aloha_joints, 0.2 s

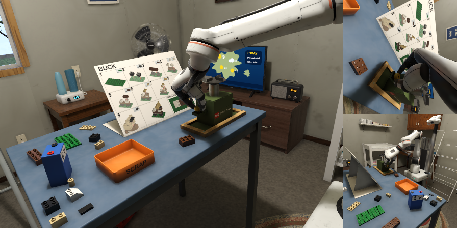R joints -26 1 104 -65 66 15, 601 92 99, 2 -51 -86, 100 5 -1, 8, tips 21 45 177, 23 87 178, 9 62 92, -14 58 82, -30 58 74. Torso joints 251. Base. Camera 57 679 398, 71 -60 -37, -67 -74 -9
[-0.453, 0.011, 1.818, -1.132, 1.157, 0.259, 0.06, 0.021, 0.045, 0.177, 0.023, 0.087, 0.178, 0.009, 0.062, 0.092, -0.014, 0.058, 0.082, -0.030, 0.058, 0.074, 0.251, 0.000, 0.000, 0.000]

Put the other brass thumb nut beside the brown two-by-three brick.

[-0.386, -0.107, 1.943, -0.932, 0.861, 0.055, 0.00, 0.023, 0.060, 0.173, 0.025, 0.072, 0.173, 0.009, 0.063, 0.090, -0.015, 0.059, 0.080, -0.030, 0.058, 0.073, 0.251, 0.000, 0.000, 0.000]
